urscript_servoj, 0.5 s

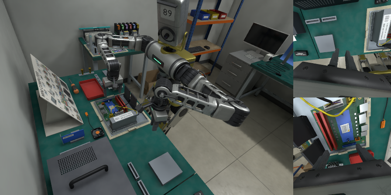R joints 91 28 -94 113 -90 92 -2, 362 -76 104, -1 -8 -100, 100 -4 -1, 84. L joints 129 78 -111 121 105 -100 23, 340 330 219, 0 0 -100, -34 -94 0, 21. Torso joints 373. Base. Camera 677 675 777, -47 -60 -64, -84 52 13
servoj([1.5829, 0.4875, -1.6333, 1.9802, -1.5782, 1.5983, -0.0409]) # right
rq_move(60) # right
servoj([2.2429, 1.3543, -1.9450, 2.1040, 1.8365, -1.7394, 0.4006]) # left
rq_move(207) # left
set_torso([0.373])
set_base([0.000, 0.000, 0.0000])

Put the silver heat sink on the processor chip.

servoj([1.6171, 0.7175, -1.7500, 2.2644, -1.5972, 1.7158, 0.1081]) # right
servoj([2.2437, 1.3538, -1.9446, 2.1030, 1.8371, -1.7406, 0.4002]) # left
set_base([0.000, 0.000, 0.0001])
